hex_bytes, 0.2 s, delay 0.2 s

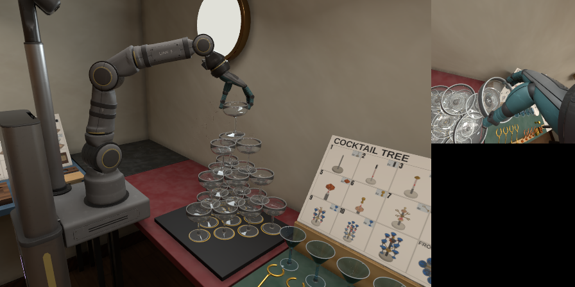R 68 177 953, 0 100 0, 100 0 7, 77, tips 13 -8 104, 18 82 105, 3 82 105. Base. Camera 1447, 0 31 95, 100 -2 0

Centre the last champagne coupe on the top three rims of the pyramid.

80480583B8157F68003837F168381380D8F88187F488F80D800800800
